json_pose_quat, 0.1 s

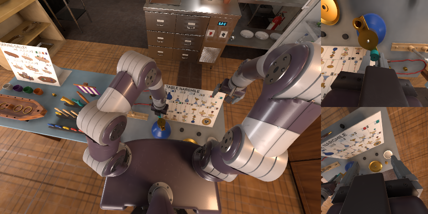R 378 -318 396, 13 -5 -99, -36 -93 0, 94. L 353 20 214, 0 0 -100, 30 95 0, 26. Base. Camera 7 1 933, 49 2 -87, 4 -100 0
{"right": {"position": [0.378, -0.318, 0.396], "rotation": [0.012, 0.980, -0.185, 0.068], "gripper": 0.094}, "left": {"position": [0.353, 0.020, 0.214], "rotation": [0.000, 0.152, 0.988, -0.001], "gripper": 0.026}, "base": [0.000, 0.000, 0.000]}

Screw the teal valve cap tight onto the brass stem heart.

{"right": {"position": [0.379, -0.318, 0.396]}, "left": {"position": [0.353, 0.020, 0.212], "rotation": [0.000, 0.149, 0.989, -0.001], "gripper": 0.038}}
